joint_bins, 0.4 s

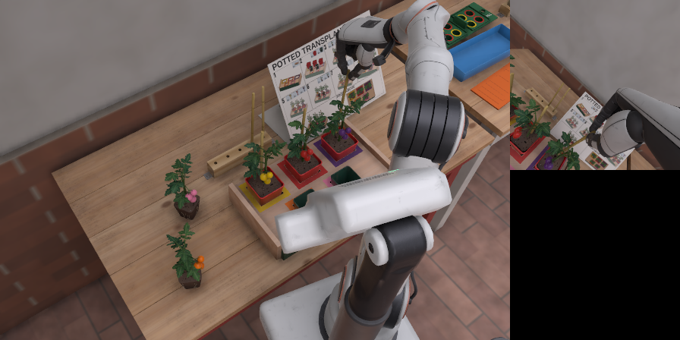R joints 36 16 95 27 60 -97, 628 -251 1155, 8 -1 -100, 93 37 7, 0, tips 21 55 176, 23 78 178, 9 64 90, -14 60 80, -31 59 73. Torso joints 595. Base. Camera -211 353 2119, 54 -22 -82, -37 -93 0

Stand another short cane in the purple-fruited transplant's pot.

128 132 132 135 120 123 0 128 128 128 128 128 128 128 128 128 128 128 128 128 128 128 128 128 128 128
